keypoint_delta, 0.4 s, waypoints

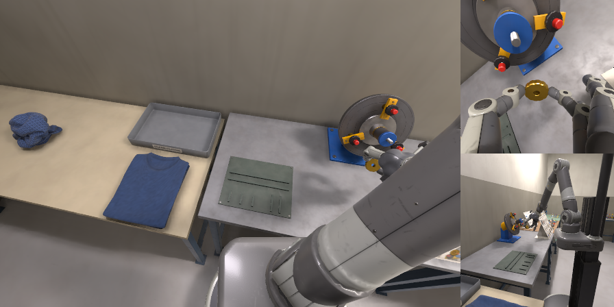R 527 639 414, 12 81 57, 66 36 -66, 43, tips 0 -35 176, 30 95 176, 0 31 178, -30 95 176. Base. Head 0 54. Camera 1694, 0 81 59, 100 0 0

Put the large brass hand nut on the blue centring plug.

R504477486514499498521460546t500512497i500500500m500479494r500500500 B500500500
